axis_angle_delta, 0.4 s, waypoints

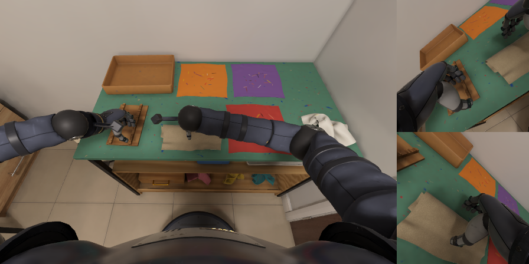R 502 37 830, 0 0 -100, 100 1 0, 78, tips 15 0 124, 21 93 126, 4 93 125, -13 94 122, -28 95 107. L 452 255 872, 0 -12 -99, -99 13 -1, 50, tips 15 -14 125, 21 -79 126, 4 -79 125, -12 -80 122, -28 -82 109. Base. Head 0 58. Camera 119 0 1404, 53 0 -85, 0 -100 0

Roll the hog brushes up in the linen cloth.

right position: -0.1 0.0 -2.1; thumb: 0.0 0.0 0.0; index: 0.0 0.0 0.0; middle: 0.0 0.0 0.0; ring: 0.0 0.0 0.0; little: 0.0 0.0 0.0
left position: 0.0 0.0 0.0; gripper: 5.0; thumb: 0.0 0.0 0.0; middle: 0.0 0.0 0.0; ring: 0.0 0.1 0.0; little: 0.0 0.1 0.0
base: 0.0 0.0 0.0
head: 0.1 0.0
